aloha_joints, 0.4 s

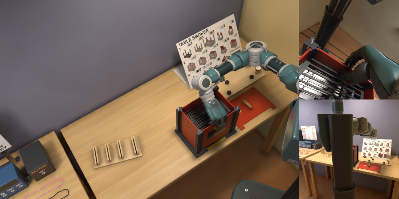R joints 68 44 -76 105 117 -91 -87, 379 -74 219, -8 5 -100, -83 55 9, 8, tips 15 34 123, 23 57 125, 6 56 125, -10 40 59, -21 38 54. Torso joints 786. Base. Camera 279 714 1477, 30 -51 -81, -92 -39 -9
[1.193, 0.768, -1.325, 1.825, 2.038, -1.583, -1.511, 0.08, 0.015, 0.034, 0.123, 0.023, 0.057, 0.125, 0.006, 0.056, 0.125, -0.010, 0.040, 0.059, -0.021, 0.038, 0.054, 0.786, 0.000, 0.000, 0.000]

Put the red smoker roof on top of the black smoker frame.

[1.232, 0.802, -1.282, 1.854, 2.092, -1.609, -1.455, 0.38, 0.015, 0.021, 0.125, 0.023, 0.072, 0.125, 0.007, 0.072, 0.126, -0.010, 0.040, 0.064, -0.021, 0.039, 0.058, 0.786, 0.000, 0.000, 0.000]
